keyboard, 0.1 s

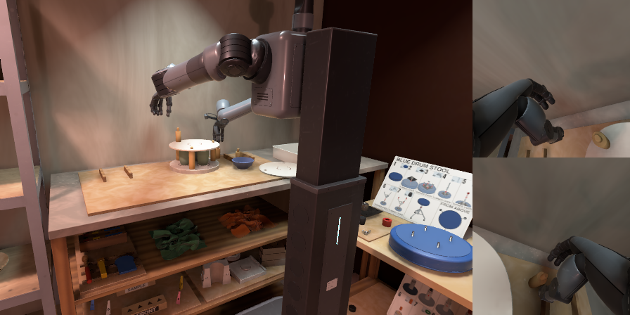R -98 330 1617, 0 100 0, -19 0 98, 54, tips 16 12 123, 27 82 125, 6 82 125, -16 82 121. L -361 165 1488, -1 100 1, 77 2 -63, 49, tips 17 -14 123, 27 -80 124, 6 -79 124, -16 -80 121. Base. Camera 1240, 1 25 97, 100 -2 0

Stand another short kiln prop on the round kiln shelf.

-
